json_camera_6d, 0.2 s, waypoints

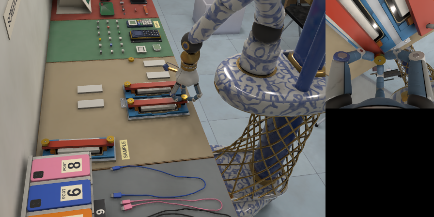R 84 -38 1334, -6 75 65, 84 -31 44, 27, tips 0 -23 132, 19 10 133, -17 11 132. Base. Camera 892, 7 -75 -66
{"arm": {"position": [0.084, -0.038, 1.334], "rotation": [-0.535, -0.579, 0.616, 0.843, -0.311, 0.440], "gripper": 0.027, "thumb": [0.000, -0.023, 0.132], "index": [0.019, 0.010, 0.133], "middle": [-0.017, 0.011, 0.132]}, "base": [0.000, 0.000, 0.000]}

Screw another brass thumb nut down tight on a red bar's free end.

{"arm": {"position": [0.085, -0.040, 1.333], "rotation": [-0.847, -0.387, 0.364, 0.528, -0.533, 0.662], "gripper": 0.035, "thumb": [0.000, -0.024, 0.132], "index": [0.023, 0.013, 0.132], "middle": [-0.021, 0.013, 0.132]}, "base": [-0.001, 0.001, 0.000]}
